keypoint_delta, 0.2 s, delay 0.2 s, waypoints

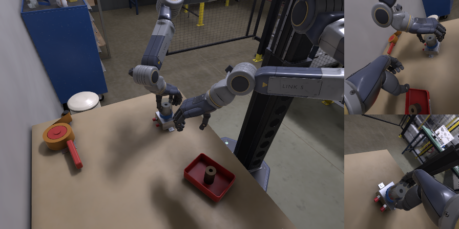R -22 588 704, 0 100 0, 63 0 77, 53, tips 15 12 124, 21 80 125, 4 80 126, -12 81 122, -28 80 109. L 69 498 497, 0 100 1, 97 1 -26, 47, tips 15 -16 124, 21 -78 125, 4 -78 125, -12 -79 122, -28 -81 109. Base. Camera 1471, 0 67 74, 100 -1 0

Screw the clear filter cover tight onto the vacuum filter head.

R500501498504499524497499477t502537490i499483496m501493498r500497499l500499500 L500500500504500499495500501t500500500i500499500m499500500r500501500l500500500 B500500500
